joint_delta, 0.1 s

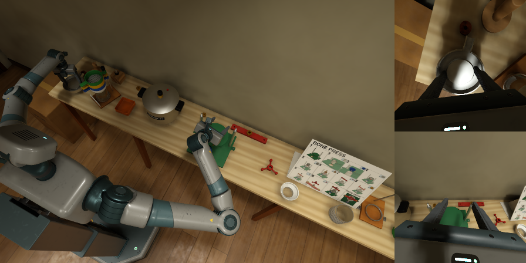R joints 40 66 -33 130 34 -81 -121, 643 -422 348, 81 -14 -57, -17 -99 0, 76. L joints 49 53 -42 56 63 -86 -155, 629 632 58, 0 0 -100, 52 -85 0, 87. Torso joints 783. Base. Camera 40 -532 1411, 43 16 -89, 44 -90 5

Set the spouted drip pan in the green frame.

R500500500499500501500500 L503502501505502493502490 B500500500
